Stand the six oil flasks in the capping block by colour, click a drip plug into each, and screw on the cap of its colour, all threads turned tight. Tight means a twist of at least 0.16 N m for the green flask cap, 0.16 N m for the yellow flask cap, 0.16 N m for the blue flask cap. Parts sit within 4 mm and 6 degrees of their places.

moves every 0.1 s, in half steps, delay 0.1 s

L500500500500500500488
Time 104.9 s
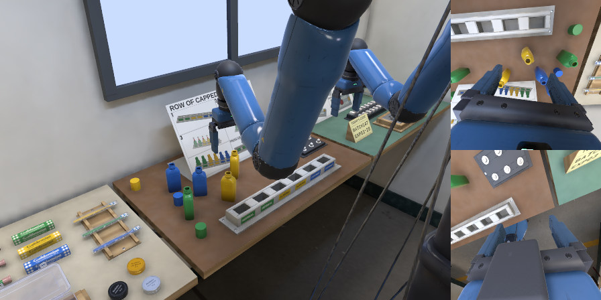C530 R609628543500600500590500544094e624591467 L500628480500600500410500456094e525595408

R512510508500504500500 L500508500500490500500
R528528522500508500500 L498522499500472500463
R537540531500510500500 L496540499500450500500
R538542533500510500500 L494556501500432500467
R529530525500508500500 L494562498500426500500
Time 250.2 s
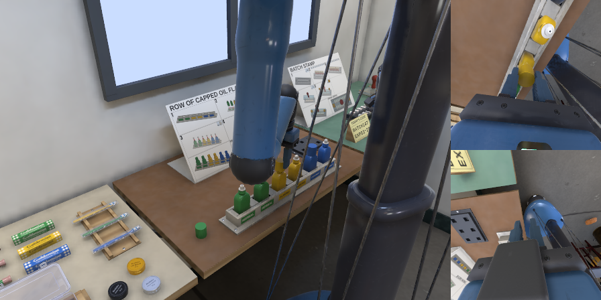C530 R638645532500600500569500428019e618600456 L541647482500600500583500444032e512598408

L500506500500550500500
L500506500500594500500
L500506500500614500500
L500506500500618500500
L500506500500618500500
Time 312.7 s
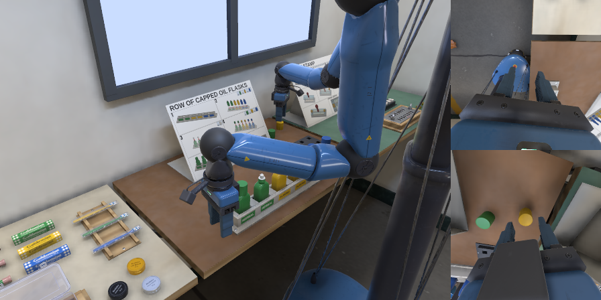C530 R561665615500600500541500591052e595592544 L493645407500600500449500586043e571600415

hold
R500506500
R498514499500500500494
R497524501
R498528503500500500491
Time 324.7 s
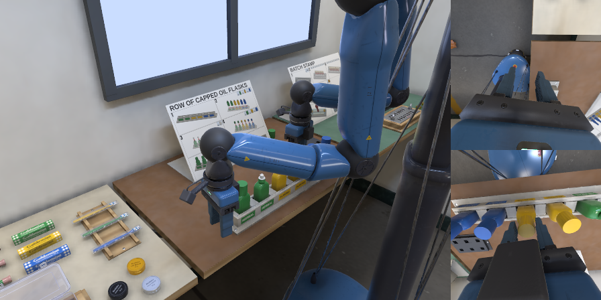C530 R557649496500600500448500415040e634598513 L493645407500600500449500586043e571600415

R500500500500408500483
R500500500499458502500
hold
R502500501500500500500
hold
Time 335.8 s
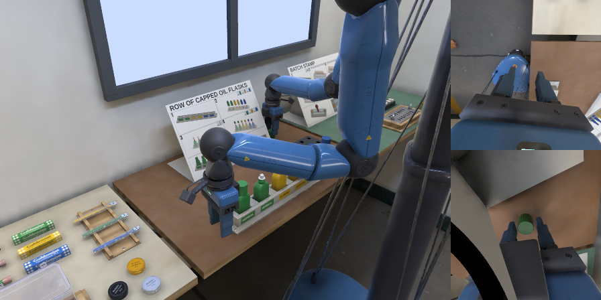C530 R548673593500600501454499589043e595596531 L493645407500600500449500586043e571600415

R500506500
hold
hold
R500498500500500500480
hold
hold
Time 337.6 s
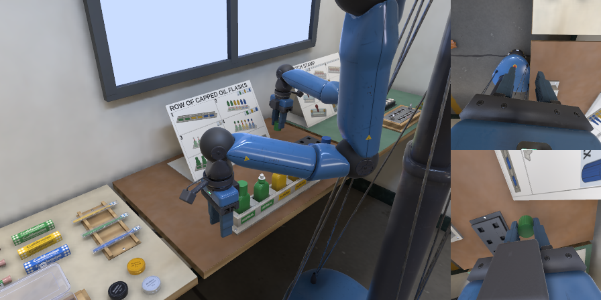C530 R554657576491600497435496576032e608601515 L494645407500600500449500586043e571600415

R479462383506420502500
R469468384506416502500
R466470384506416502500
R466472384506416499500
R463472385506416499500
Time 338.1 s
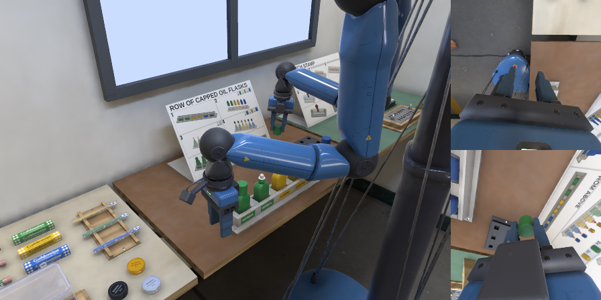C530 R547648548492600498402493516032e617601505 L493645407500600500449500586043e571600415

R460474382504414501500
R460476382504414501500
R460476382506416499500
R460476382504416498500
R461480383502416497500
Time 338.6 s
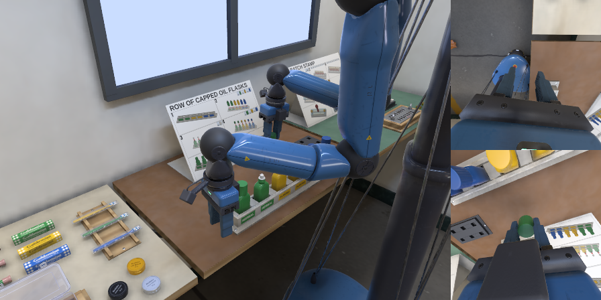C530 R536641515495600500420496440032e618601508 L494645407500600500449500586043e571600415

R464484380501416498500
R468490378501416498500
R469496379502418497500
R473502384502422497500
R480508396501432496500
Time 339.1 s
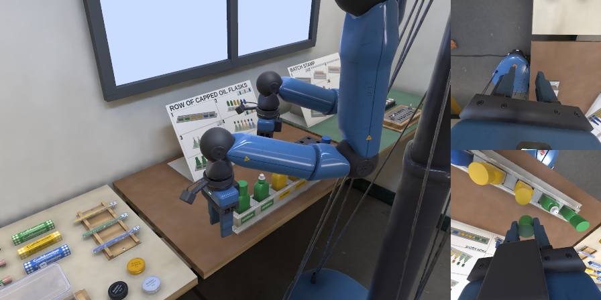C530 R528638483498600500486500401032e604601506 L493645407500600500449500586043e571600415

R485510424499450497500
R491508453498468499500
R496504478498484499500
hold
hold
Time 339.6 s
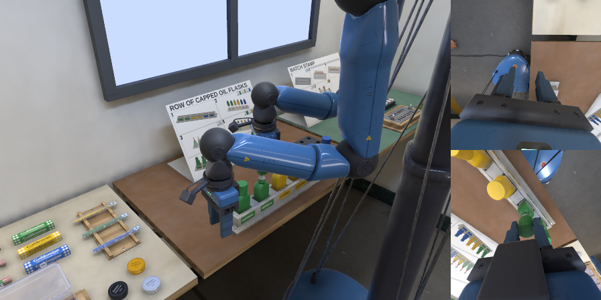C530 R525640468501600501519500402032e596599501 L493645407500600500449500586043e571600415

hold
hold
hold
R501500498
hold
R500500500
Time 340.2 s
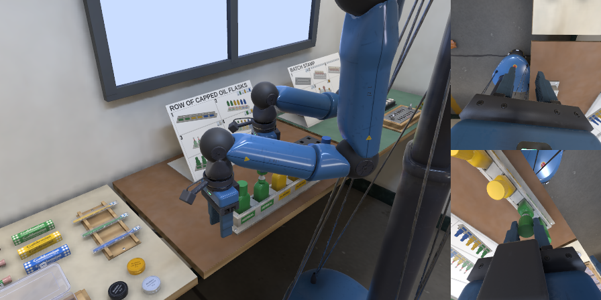C530 R525640468500600500519500402032e595599501 L493645407500600500449500586043e571600415

hold
hold
R500506500
R497514501499500502500
R499522502
R500526500
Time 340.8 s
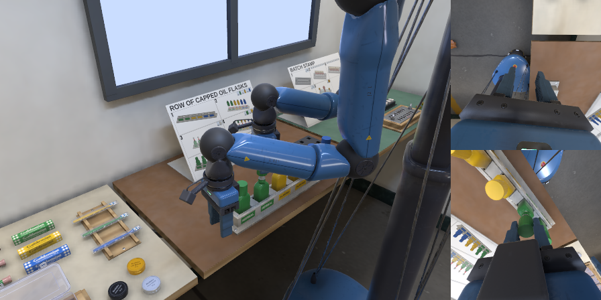C530 R524642468500600500519500402032e596599501 L493645407500600500449500586043e571600415

R500526500
R500522500
R502518501
R500512500500504500500
R500506500500544500500
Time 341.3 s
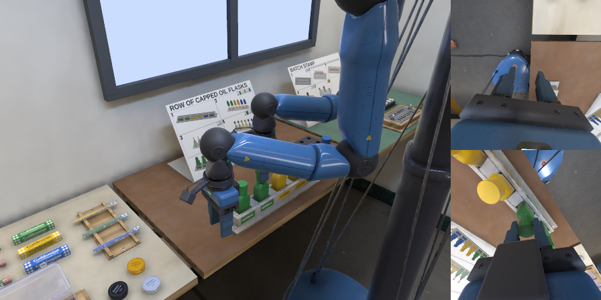C530 R524648468500600500519500402032e597599501 L493645407500600500449500586043e571600415

R500506500500590500500
R500506500500614500500
R500506500500618500500
R500506500500618500500
R500506500500620500500
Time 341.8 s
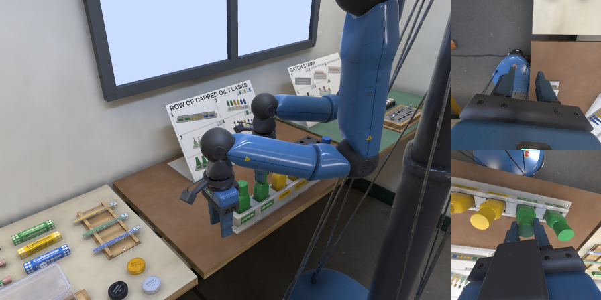C530 R524648468500600500444500417032e597599501 L494645407500600500449500586043e571600415

R502506501500620500500
R502506501500618500500
R502506501500618500500
R502506501500620500500
R502506501500618500500
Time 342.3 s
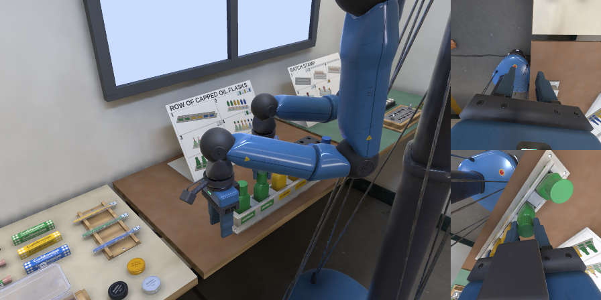C530 R524648468500600500401500514032e597599501 L494645407500600500449500586043e571600415

R502506501500618500500
R502506501500618500500
R502506501500620500500
R502506501500620500500
R502506501500618500500
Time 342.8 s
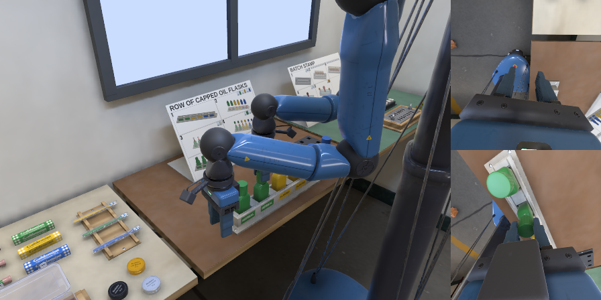C530 R524649468500600500470500595032e597599501 L494645407500600500449500586043e571600415

R502506501500618500500
R502506501498620499500
R503506499498620499500
R503506499500618500500
R503506499500618500500
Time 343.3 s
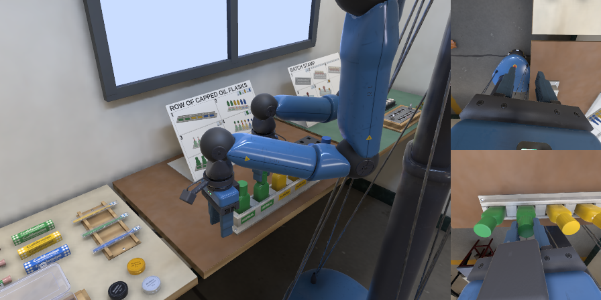C530 R524649468500600500573500569032e597599501 L494645407500600500449500586043e571600415

R501506498500620500500
R501506498500618500500
R501506498498618499500
R500506500498618499500
R501506498500612500500
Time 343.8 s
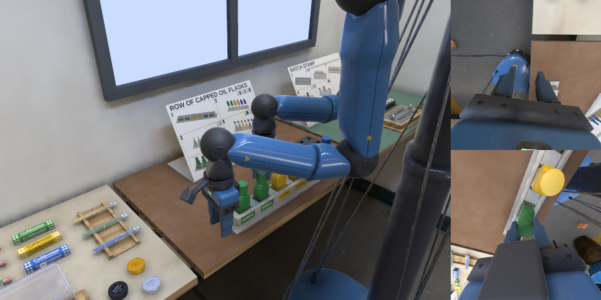C530 R524649468499600500593501464032e597599501 L494645407500600500449500586043e571600415

R501506498500574500500
R501506498500530500500
hold
hold
R500506500498500499510
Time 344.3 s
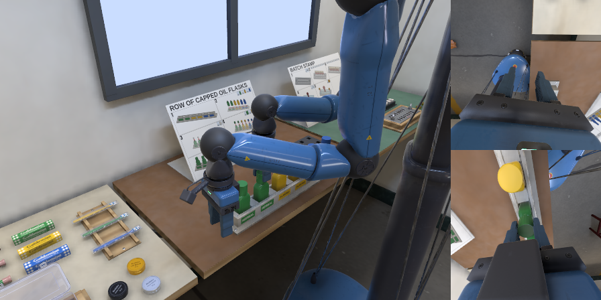C530 R524649468499600501561501420032e597599501 L494645407500600500449500586043e571600415

R500506500498500499508
hold
R501506498500500500500
hold
hold
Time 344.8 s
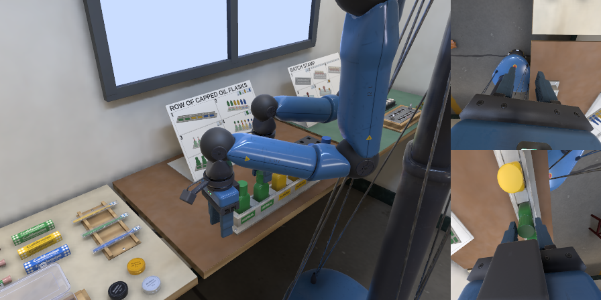C530 R525650468500600500561500421040e597599501 L494645407500600500449500586043e571600415

R500498500500494500500
R500496500500454500500
R500494500500410500500
R500496500500388500500
R500498500500382500500
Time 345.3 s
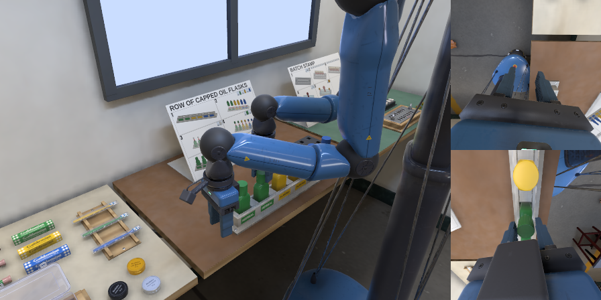C530 R524649468500600500584500446040e597599501 L493645407500600500449500586043e571600415

R500500500500382500500
R500500500500384500500
R502500501500384500500
R502500501500384500500
R500500500500382500500
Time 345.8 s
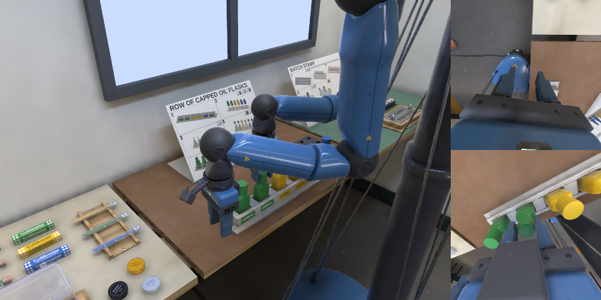C530 R524649468499600500585500552040e597599501 L493645407500600500449500586043e571600415

R500500500500382500500
R500498500500382500500
R500498500501382498500
R500500500501384498500
R500500500500384500500
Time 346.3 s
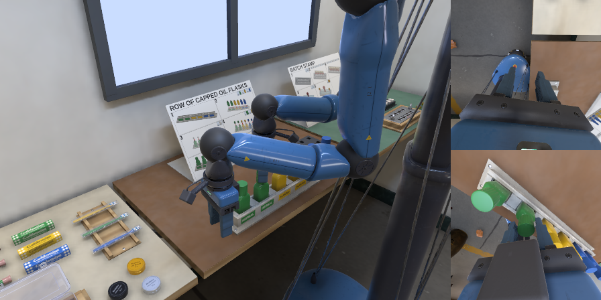C530 R524649468500600500490500599040e597599501 L493645407500600500449500586043e571600415

R500500500500382500500
R500500500500382500500
R500500500500382500500
R500500500500384500500
R500500500500384500500
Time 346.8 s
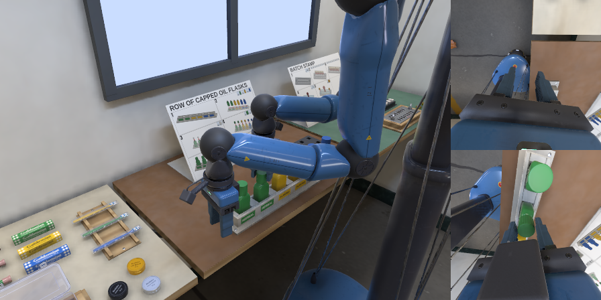C530 R524649468500600500403500523040e597599501 L493645407500600500449500586043e571600415

R501498498500382500500
R501498498500382500500
R500500500500382500500
R500500500500384500500
R500500500500384500500
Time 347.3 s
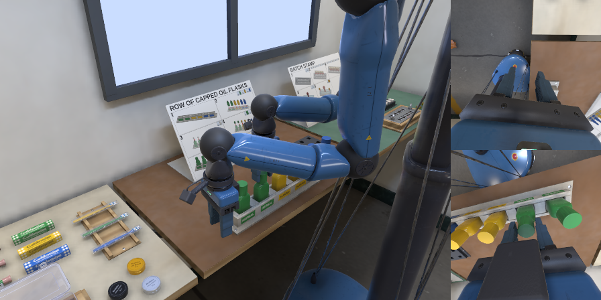C530 R524649468500600500429500430040e597599501 L493645407500600500449500586043e571600415

R500500500500382500500
R502500501500388500483
R502500501500428500500
R500500500500474500500
hold
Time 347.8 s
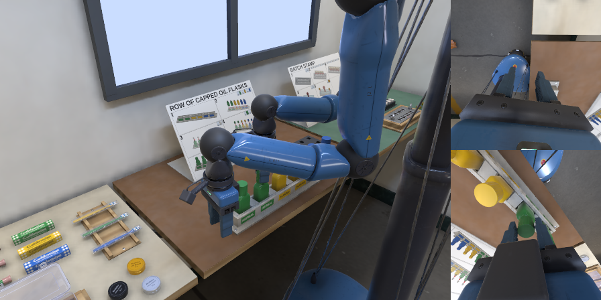C530 R525649468500600501518501402040e597599501 L493645407500600500449500586043e571600415

hold
hold
R500498500499506502500
R500498500499544502500
R500500500500590500500
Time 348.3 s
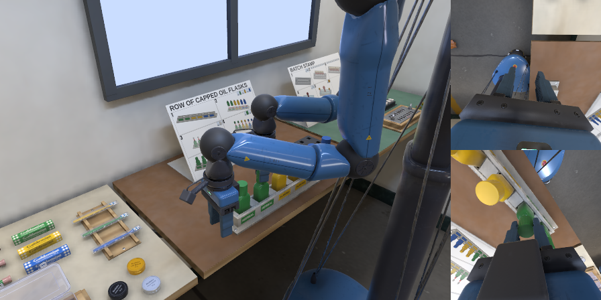C530 R525649468500600500518500402032e597599501 L493645407500600500449500586043e571600415

R500500500500612500500
R500500500500618500500
R500500500500618500500
R500500500500616500500
R500500500500618500500
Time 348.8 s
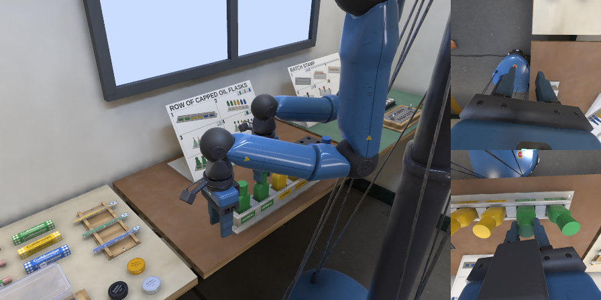C530 R524649468500600500420500440032e597599501 L493645407500600500449500586043e571600415

R500500500500618500500
R500500500500618500500
R502500501500616500500
R502500501500616500500
R500500500500618500500
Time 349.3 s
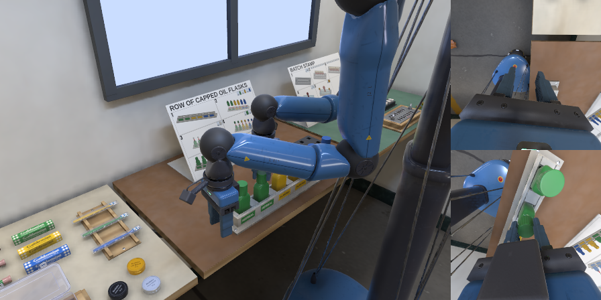C530 R524649468499600500407500536032e597599501 L493645407500600500449500586043e571600415

R500500500501618498500
R500500500501618498500
R502500501500618500500
R503500499500618500500
R501500498500618500500
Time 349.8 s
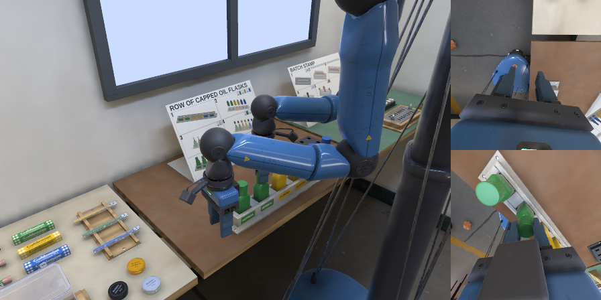C530 R524649468500600500492500600032e597599501 L493645407500600500449500586043e571600415

R501500498498616499500
R501500498498616499500
R501500498498618499500
R501500498500618500500
R501500498500618500500
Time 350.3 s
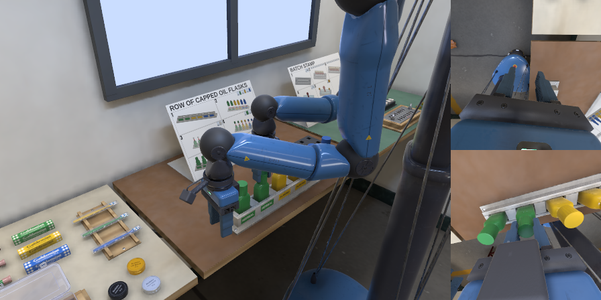C530 R524649468500600501592500540032e597599501 L493645407500600500449500586043e571600415

R501500498497616501500
R500500500497616501500
R500500500500618500500
R501500498500612500500
R501500498500572500500
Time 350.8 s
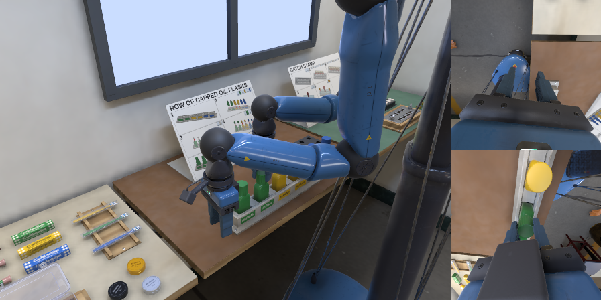C530 R524650468500600500583500444032e597599501 L493645407500600500449500586043e571600415

hold
R500498500498504499500
hold
hold
R501500498500500500510
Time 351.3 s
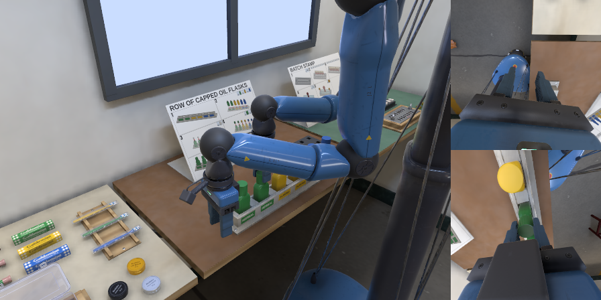C530 R524650468500600500561500421032e597599501 L493645407500600500449500586043e571600415

R501500498500500500509
hold
hold
hold
hold
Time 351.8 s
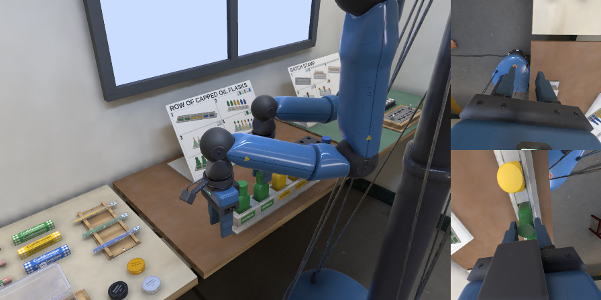C530 R524650468500600500561500421042e597599501 L493645407500600500449500586043e571600415

R500498500500496500500
R500498500500456500500
R500500500500408500500
R500500500500388500500
R500500500500384500500
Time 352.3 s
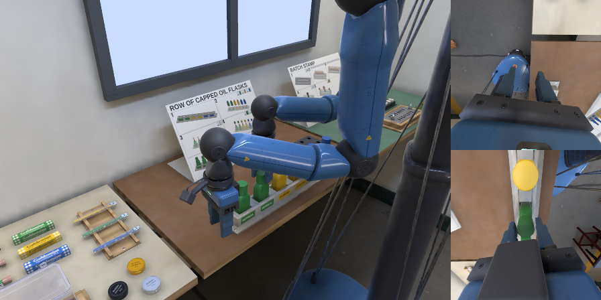C530 R524650468500600500584500446041e597599501 L493645407500600500449500586043e571600415

R500500500500382500500
R502500501500388500482
R502500501500428500500
R500500500500474500500
hold
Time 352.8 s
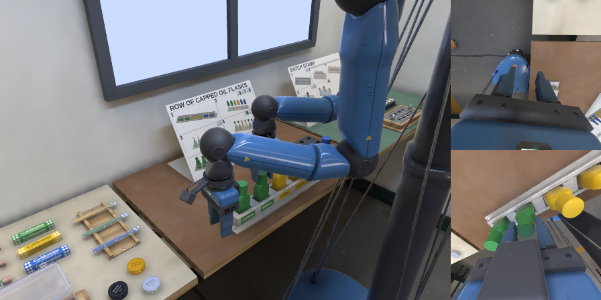C530 R525650468499600500591500541033e597599501 L493645407500600500449500586043e571600415

R500500500500506500500
R500500500500546500500
R500500500500590500500
R500500500500612500500
R500500500500616500500
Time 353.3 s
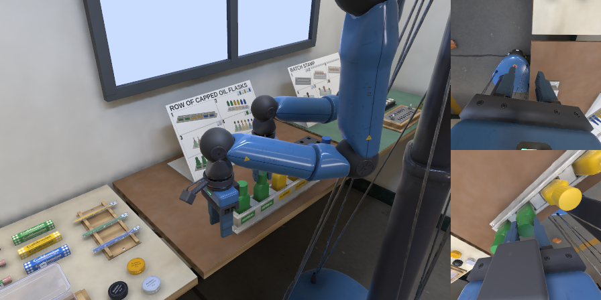C530 R524650468500600500600500508032e597599501 L493645407500600500449500586043e571600415

R500500500500618500500
R500500500500612500500
R502500501500574500500
R503500499500530500500
hold
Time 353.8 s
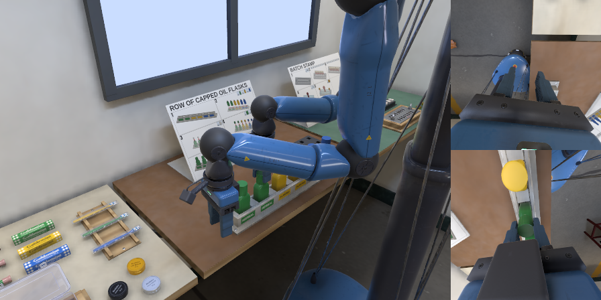C530 R524650468500600500564500423032e597599501 L493645407500600500449500586043e571600415

hold
R500500500500502500511
hold
hold
hold
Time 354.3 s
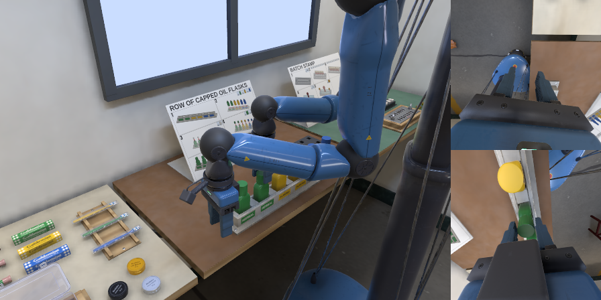C530 R524650468500600500562500421043e597599501 L493645407500600500449500586043e571600415

R500496500
R500482500
R502464501500498500503
R512448521498478503500
R526438547495456507500
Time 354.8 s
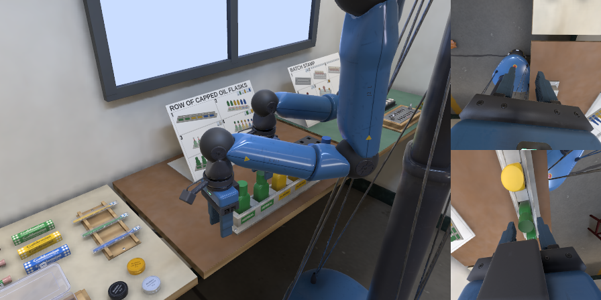C530 R525644469499600500563500423046e597599501 L493645407500600500449500586043e571600415

R544450574498444506500
R555470596500442507504
R560488607502444504500
R561498608504446501500
R563504606504448498500
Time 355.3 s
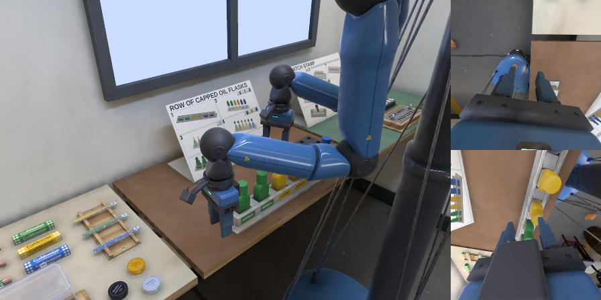C530 R538635492495600497593504464050e613601509 L494645407500600500449500586043e571600415

R563506606505450496500
R563508606507452497500
R561510605505452496500
R553508588505460496500
R541506564505470496500
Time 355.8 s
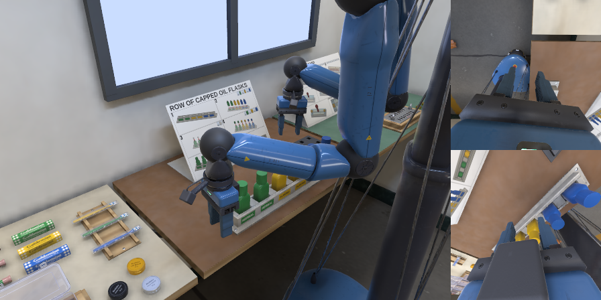C530 R554637521498600498600502509050e630599505 L493645407500600500449500586043e571600415

R521504536505484496500
R506502512502494497500
hold
hold
R502500501
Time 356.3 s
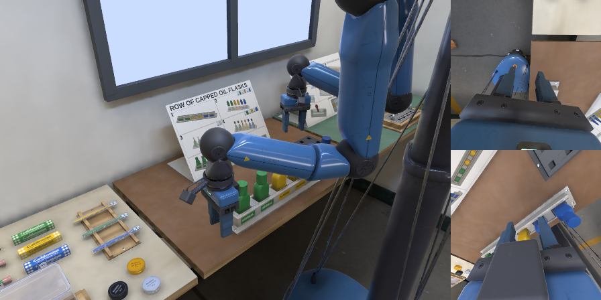C530 R558637527500600500598500519050e631599502 L493645407500600500449500586043e571600415

hold
hold
hold
hold
hold
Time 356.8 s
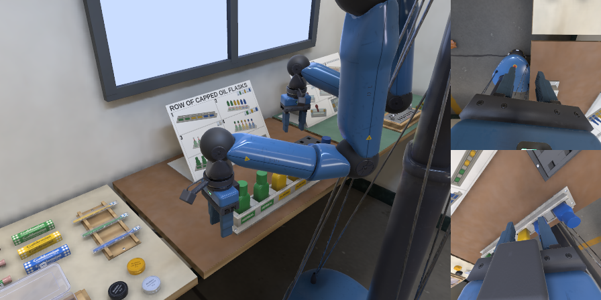C530 R558637527500600500598500519050e631599502 L494645407500600500449500586043e571600415

hold
hold
hold
hold
hold
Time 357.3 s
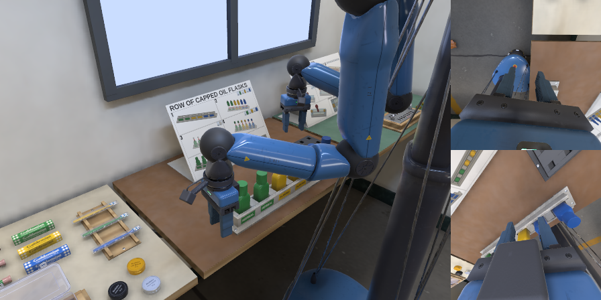C530 R558637527500600500598500519050e631599502 L493645407500600500449500586043e571600415

done
